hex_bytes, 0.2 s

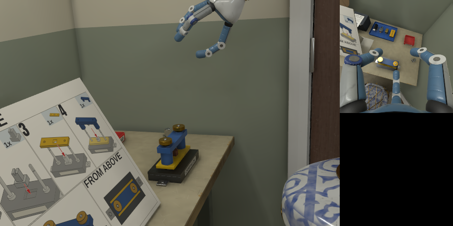R 34 98 910, -75 64 15, 40 27 88, 70, tips 0 -42 147, 37 21 147, -37 21 147. Base. Camera 408, -2 29 96, 100 7 0

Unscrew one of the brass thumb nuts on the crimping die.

80080080080080080081B8008008008008008008008008009317F5852
